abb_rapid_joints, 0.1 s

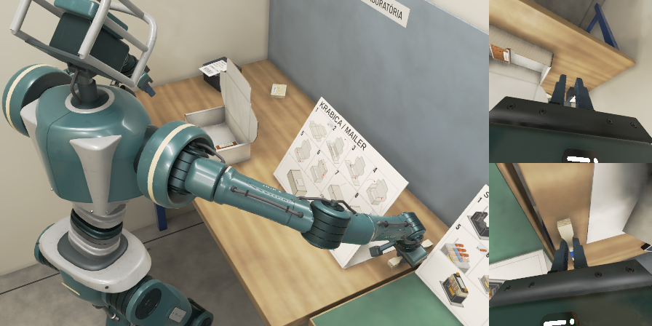R joints 49 74 -79 54 115 -40 -8, 444 -643 21, 40 2 -92, 41 89 19, 11. L joints 31 52 -26 114 50 -87 19, 500 297 185, 48 -6 -88, 27 96 8, 18. Torso joints 428. Base. Camera -567 -778 1136, 64 41 -65, 55 -84 1
T_ROB_R: MoveAbsJ [48.8,74.3,-79.4,54.0,115.5,-39.9,-7.8], vmax, fine, tool0;
T_ROB_R: g_MoveTo 11.1;
T_ROB_L: MoveAbsJ [31.4,52.4,-26.2,114.4,49.9,-86.5,19.1], vmax, fine, tool0;
T_ROB_L: g_MoveTo 17.8;
Set_torso [427.7];
Set_base [0.0,0.0,0.0];

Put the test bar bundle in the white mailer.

T_ROB_R: MoveAbsJ [48.8,74.2,-79.4,53.8,115.6,-40.0,-7.9], vmax, fine, tool0;
T_ROB_R: g_MoveTo 7.1;
T_ROB_L: MoveAbsJ [31.5,52.4,-26.2,114.3,49.9,-86.6,19.1], vmax, fine, tool0;
Set_base [0.1,0.1,0.0];
